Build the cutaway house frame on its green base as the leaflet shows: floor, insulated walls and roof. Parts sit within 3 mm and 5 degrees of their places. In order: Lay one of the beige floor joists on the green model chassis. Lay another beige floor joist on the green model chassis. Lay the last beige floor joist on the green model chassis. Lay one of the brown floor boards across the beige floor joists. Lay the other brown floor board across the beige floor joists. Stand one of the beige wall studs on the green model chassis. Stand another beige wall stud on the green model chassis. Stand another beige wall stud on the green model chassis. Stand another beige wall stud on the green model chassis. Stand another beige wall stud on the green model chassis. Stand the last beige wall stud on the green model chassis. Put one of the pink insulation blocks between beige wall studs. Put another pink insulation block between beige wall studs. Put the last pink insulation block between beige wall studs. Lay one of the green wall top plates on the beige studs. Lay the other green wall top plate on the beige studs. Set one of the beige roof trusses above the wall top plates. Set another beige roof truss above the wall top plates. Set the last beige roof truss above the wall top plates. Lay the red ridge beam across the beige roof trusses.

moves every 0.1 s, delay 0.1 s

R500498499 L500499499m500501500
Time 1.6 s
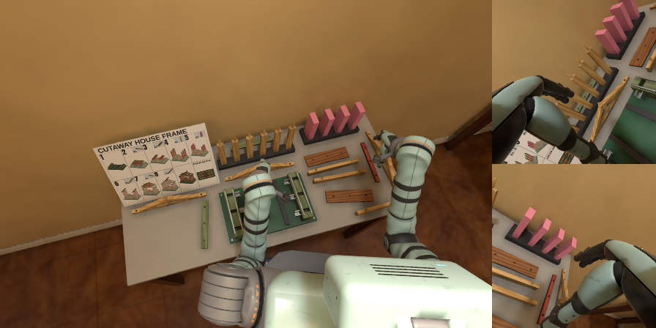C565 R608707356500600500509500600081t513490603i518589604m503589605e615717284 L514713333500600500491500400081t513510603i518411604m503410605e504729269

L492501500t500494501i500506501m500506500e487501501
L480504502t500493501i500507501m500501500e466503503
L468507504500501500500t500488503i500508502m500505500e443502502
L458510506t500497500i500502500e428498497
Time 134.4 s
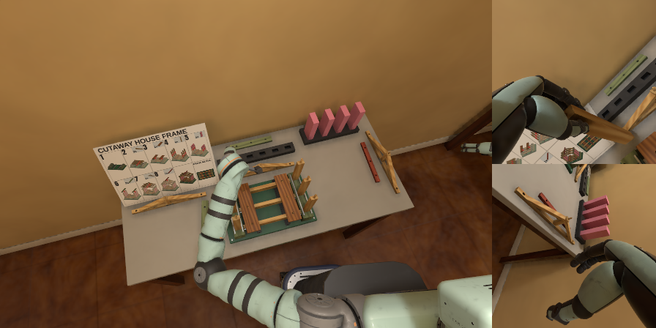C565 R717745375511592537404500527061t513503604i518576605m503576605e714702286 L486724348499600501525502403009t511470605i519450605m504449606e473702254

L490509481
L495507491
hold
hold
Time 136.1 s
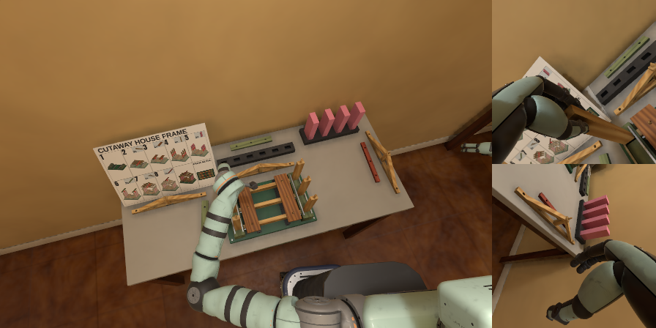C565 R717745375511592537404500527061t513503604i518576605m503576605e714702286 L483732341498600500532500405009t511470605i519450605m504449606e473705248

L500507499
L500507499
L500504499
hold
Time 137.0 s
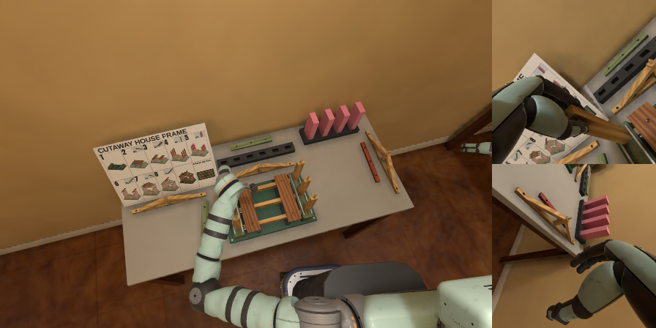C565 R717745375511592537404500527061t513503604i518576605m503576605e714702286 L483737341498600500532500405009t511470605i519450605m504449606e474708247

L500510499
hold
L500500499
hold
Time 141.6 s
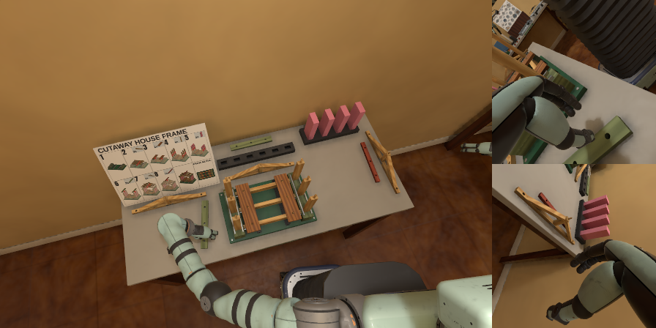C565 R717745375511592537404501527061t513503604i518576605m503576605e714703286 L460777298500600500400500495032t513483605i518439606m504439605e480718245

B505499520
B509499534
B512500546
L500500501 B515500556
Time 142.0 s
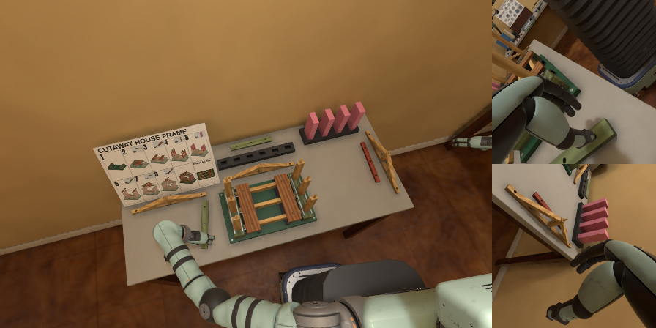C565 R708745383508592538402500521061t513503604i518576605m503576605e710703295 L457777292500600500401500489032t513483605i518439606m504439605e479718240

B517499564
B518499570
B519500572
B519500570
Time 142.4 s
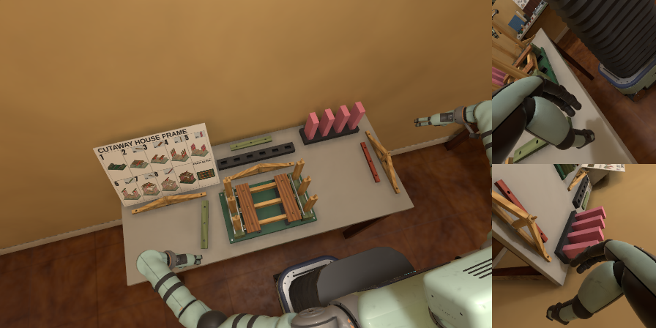C565 R675745409501592538400500502061t513503604i518576605m503576605e695703322 L447778271500600500405500470032t513483605i518439606m504439605e479718224

B518500566
B516500560
B513499551
B510499540
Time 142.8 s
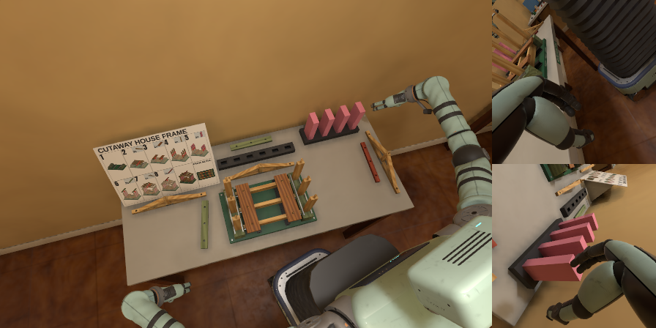C565 R632745430493592538402501479061t513503604i518576605m503576605e669703352 L440778244500600500414500449032t513483605i518439606m504439605e483718204

B507500526
B503500512
hold
hold
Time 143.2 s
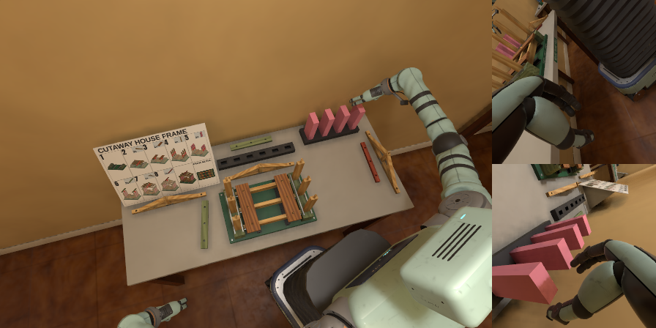C565 R619745434490592537404501473061t513503604i518576605m503576605e663703357 L440778236500600500418500443032t513483605i518439606m504439605e484718200

hold
hold
hold
hold
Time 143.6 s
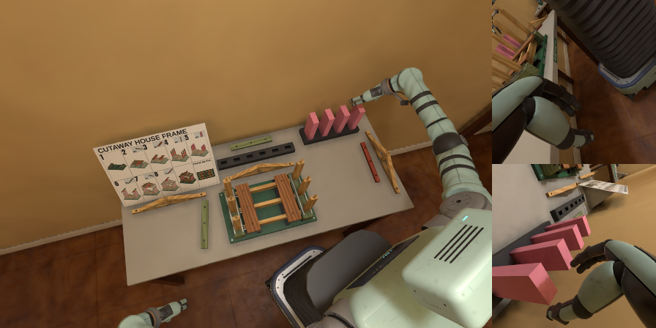C565 R619745434490592537404500473061t513503604i518576605m503576605e663703357 L440778236500600500417500444032t513483605i518439606m504439605e484718200

hold
hold
R504489497t500505500i500496500m500496500
R506483496i500495500m500495500
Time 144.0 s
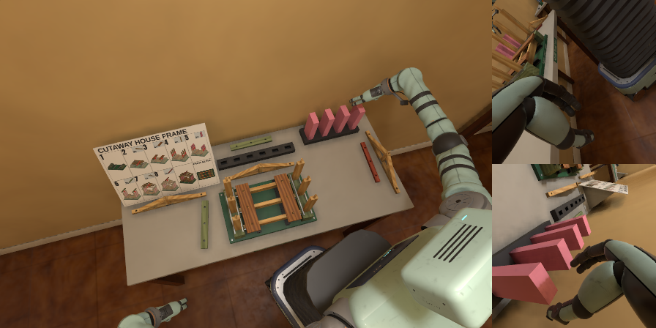C565 R620743434490592537404501473059t513503604i518575605m503575605e664702356 L440778236500600500417500444032t513483605i518439606m504439605e484718200

R505495496500501501500t500505500m500495500
R503509498t500505500i500495500m500495500
R502510499t500505500i500495500m500495500
Rt500501500i500499500m500499500
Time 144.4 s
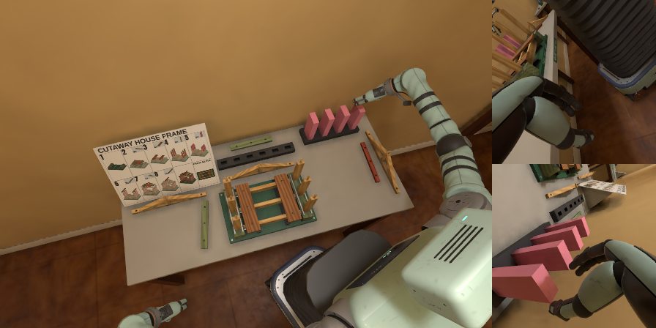C565 R621744433490592537403500474048t513509604i518569605m503570605e665703356 L440778236500600500417500444032t513483605i518439606m504439605e484718200

R500499499t500508500i500495500m500497500
Rt500501500i500499500m500498500
Rt500506500i500495500m500497500
Rt500499500i500501500m500499500
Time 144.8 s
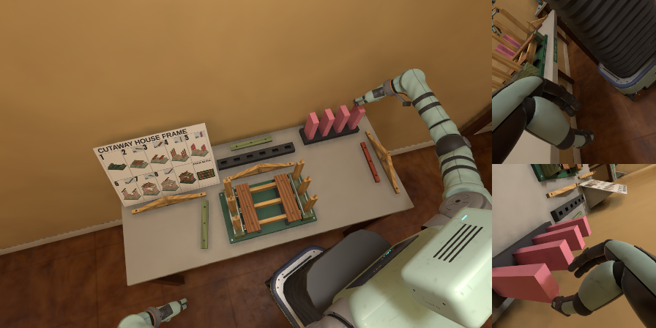C565 R621745433490592537403500474039t513514605i518565605m503566605e665703355 L440778236500600500417500444032t513483605i518439606m504439605e484718200

Ri500501500
hold
hold
R500498499
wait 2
R501511499
R501523499
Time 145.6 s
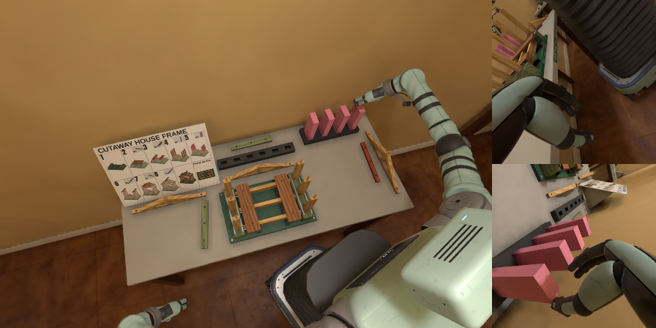C565 R621744433490592537403500474041t513513605i518566605m503566605e665703355 L440778236500600500417500444032t513483605i518439606m504439605e484718200

R501527499501500500500
R501525499
R501514499
hold
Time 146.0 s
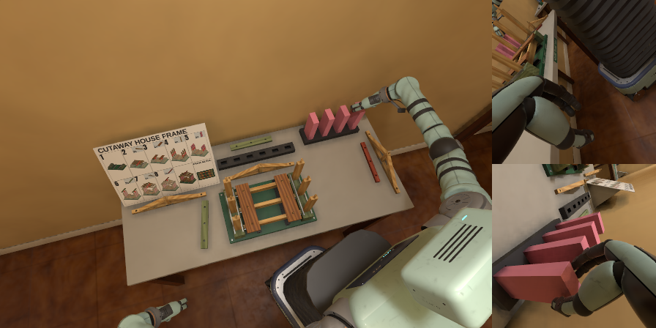C565 R621757433489592538404500474041t513513605i518566605m503566605e661708355 L440778236500600500417500444032t513483605i518439606m504439605e484718200

hold
hold
Rt501506500i500494500m500494500
Rt501512500i500490500m500490500
Ri500490500m500490500
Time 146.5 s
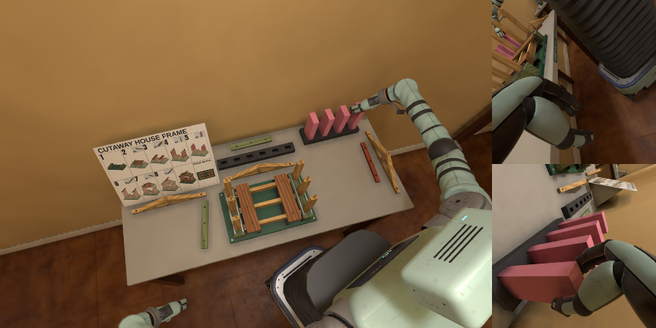C565 R621757433490592538404500474036t513515605i518564605m503563605e661708355 L440778236500600500417500444032t513483605i518439606m504439605e484718200

Ri500492500m500492500
Rt500504500
Rt500507499i500493499m500493499
Rt501510499i499491499m500492498
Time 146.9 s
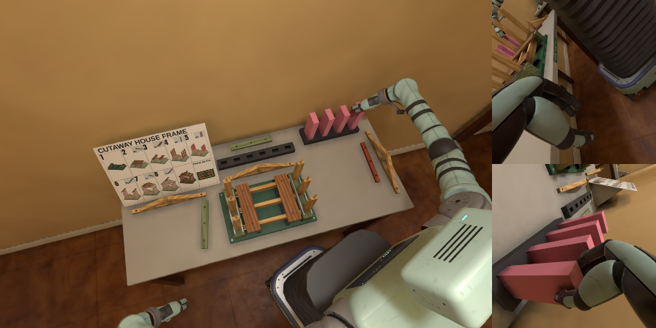C565 R621757433490592538404500474022t514521605i518556606m503556606e661708355 L440778236500600500417500444032t513483605i518439606m504439605e484718200

Rt501514498i499490498m500491497
Rt501518496i499490497m501491496
Rt501519495m501492495
Ri500493497
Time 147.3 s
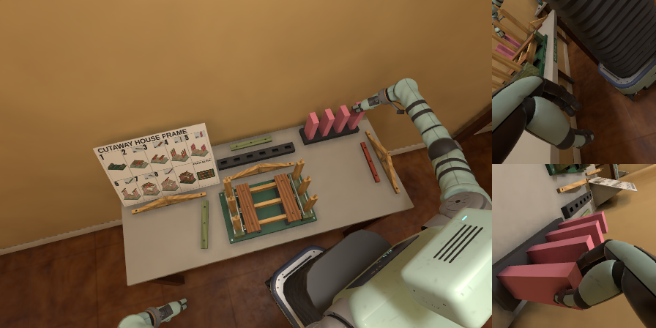C565 R621757433490592538404500474020t514521606i517553606m503553606e661708355 L440778236500600500417500444032t513483605i518439606m504439605e484718200

hold
R501497499
R500485499
R500471499
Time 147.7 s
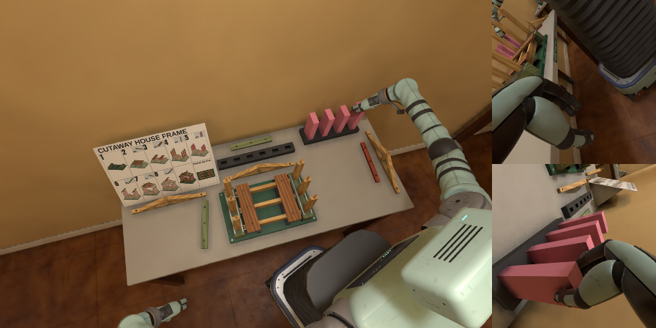C565 R621755433490592538403500474020t514522606i518554605m504554605e663707355 L440778236500600500417500444032t513483605i518439606m504439605e484718200

R500458498
R501450499
R500447499
R499447498
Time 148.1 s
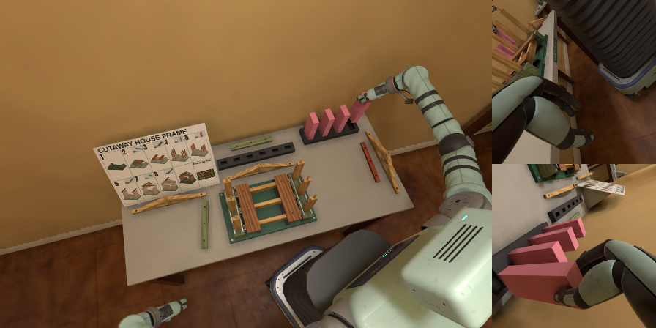C565 R621737433490592538403500474020t514522606i518554605m504554605e667702355 L440778236500600500417500444032t513483605i518439606m504439605e484718200

R496448493
R491450488
R484456480
R477463472
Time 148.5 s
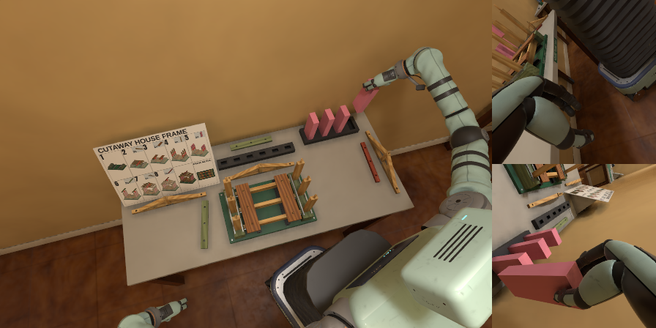C565 R617713427490592538403501474020t514522606i518554605m504554605e673691356 L440778236500600500417500444032t513483605i518439606m504439605e484718200

R472472467
R469480463
R468485462
R467487461
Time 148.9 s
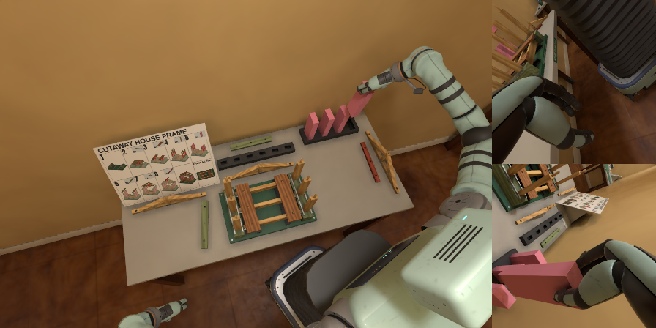C565 R603703412491592539403501474020t514522606i518554605m504554605e677687355 L440778236500600500417500444032t513483605i518439606m504439605e484718200

R467487461
R467488461
R466488460
R466487460
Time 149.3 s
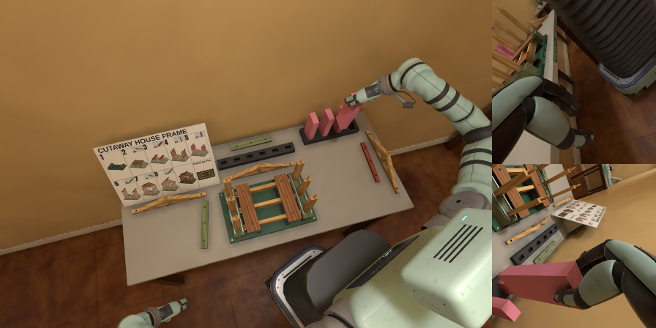C565 R591699396491592539403501474020t514522606i518554605m504554605e676685356 L440778236500600500417500444032t513483605i518439606m504439605e484718201

R467487461
R467488461
R466487461
R467487461
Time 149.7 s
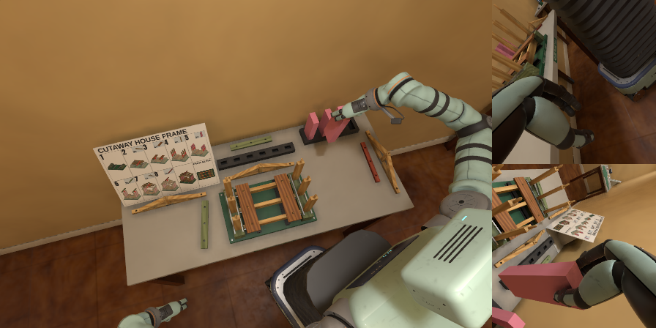C565 R576694379491592538403501474020t514522606i518554605m504554604e669681360 L440778236500600500417500444032t513483605i518439606m504439605e484718200

R467488460e466496514
R466488460e460495513
R466488461e459492512
R469490463e459490509
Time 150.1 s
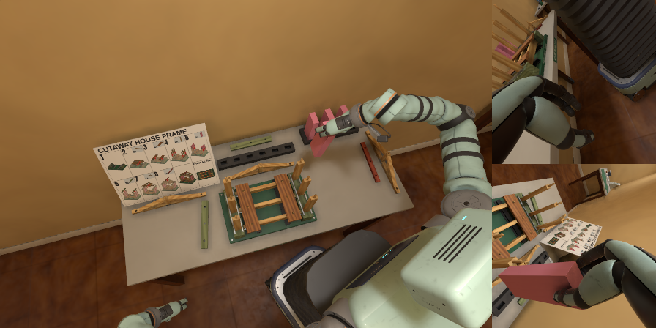C565 R561689362491592538403501474020t514522606i518554605m504553604e654678366 L440777236500600500417500444032t513483605i518439606m504439605e484718200

R477499471
R486506481
R496506491
hold
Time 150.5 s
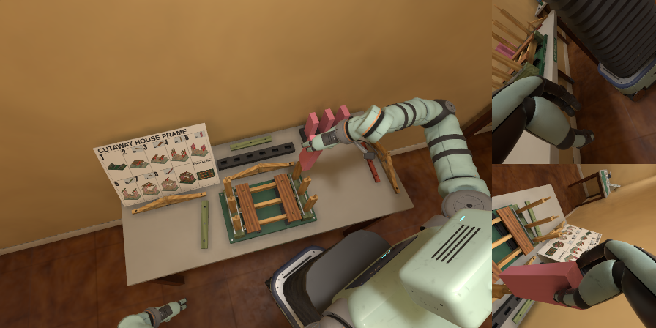C565 R551690350490592538403501474020t514522606i518554605m504553604e640675369 L439778236500600500417500444032t513483605i518439606m504439605e484719200

R502499500
hold
hold
R500500500498498497500
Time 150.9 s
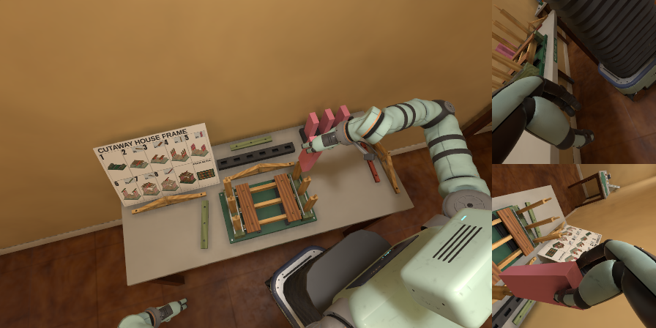C565 R551690350490592538404500474020t514522606i518554605m504553604e640676369 L440778236500600500417500444032t513483605i518439606m504439605e484719200

R501504500497496493500
R501515500
R502525499499499498500
R502517499
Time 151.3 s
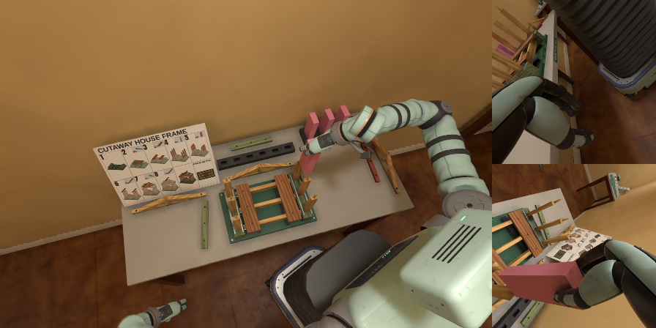C565 R551697350495594535405506470020t514522606i518554605m504553604e639679368 L440778236500600500417500444032t513483605i518439606m504439605e484719200

R502505500
hold
hold
R501498499
hold
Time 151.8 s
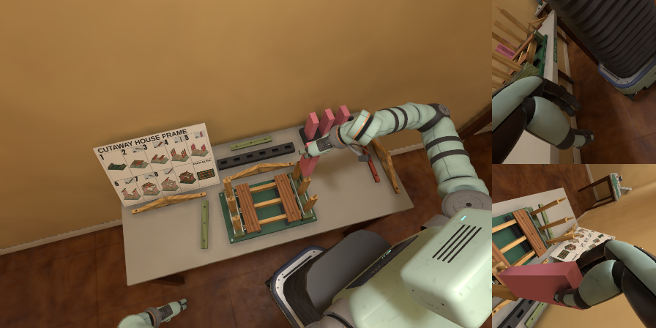C565 R551699350495594535405506470020t514522606i518554605m504553604e639680368 L440778236500600500417500444032t513483605i518439606m504439605e484719200

hold
hold
R503499500
hold
hold
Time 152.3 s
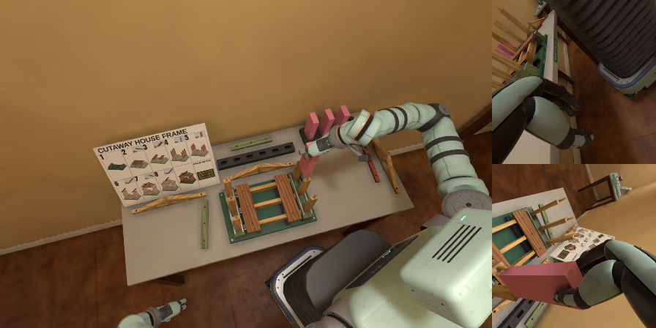C565 R551698350495594535405506470020t514522606i518554605m504553604e639680368 L440778236500600500417500444032t513483605i518439606m504439605e484719200

hold
R502502500
R502506500
R501510500
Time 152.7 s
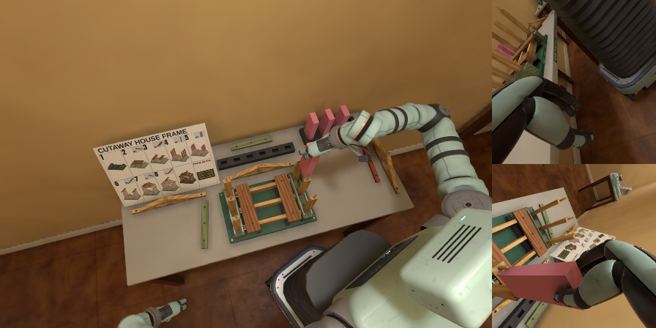C565 R551700350495594535405506470020t514522606i518554605m504553604e640680368 L440778236500600500417500444032t513483605i518439606m504439605e484719200

R501516500e501516497
R502527500e503525495
R502537500e507530493
R502544499e507535490
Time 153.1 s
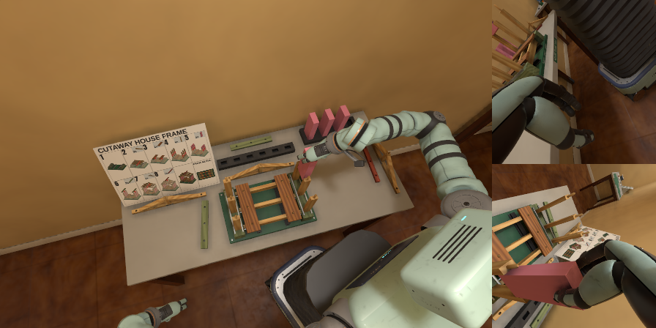C565 R551710350495594535405506470020t514522606i518554605m504553604e641687367 L440778236500600500417500444032t513483605i518439606m504439605e484718200

R502548499
R502549499
R502545500
R502535500
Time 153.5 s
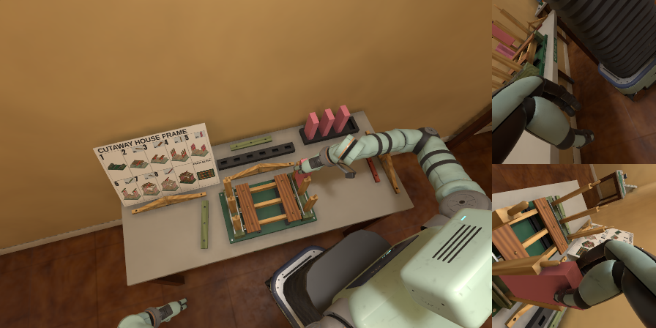C565 R551734350495594534405506470020t514522606i518554605m504553604e645705360 L440778236500600500417500444032t513483605i518439606m504439605e484718200

R501523499
R501510499
hold
hold
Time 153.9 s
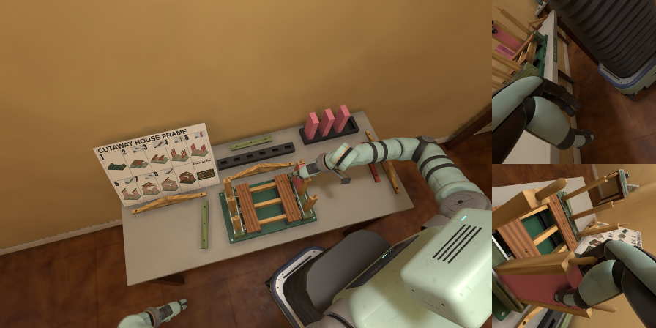C565 R551741350495594535405506470020t514522606i518554605m504553604e646709358 L440778236500600500417500444032t513483605i518439606m504439605e484718200

hold
R502499500t499502499i500499500m500500501
R502500500t500499500i500499500m500499500
Ri500501500m500501500
R501498500t500499500i500502500m500501499
Rt500499500i500503500m500503500
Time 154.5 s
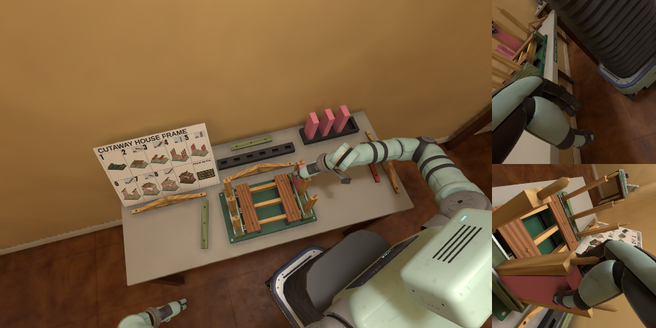C565 R552741350495594535405506470023t514519606i518555606m504554605e646709358 L440778236500600500417500444032t513483605i518439606m504439605e484718200

Rt500498500i500503500m500503500
Rt499493499i500508500m500509500
R502496499t499492499i500509500m500511501
R502484499t499495499m500508501
